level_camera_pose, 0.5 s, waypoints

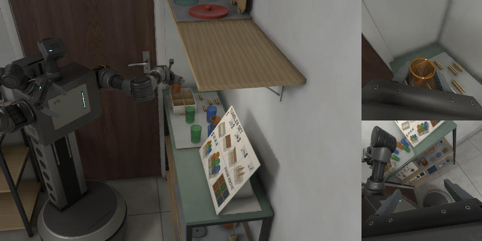R -499 761 1213, 65 73 22, -6 34 -94, 110. L -16 970 1819, 38 53 76, 85 13 -52, 57. Base. Camera 1964, 0 57 82, 100 0 0
R375690553565573522494534406110 L496742705538553576585513448057 B500500500

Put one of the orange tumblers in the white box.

L492748714534534588593501464046
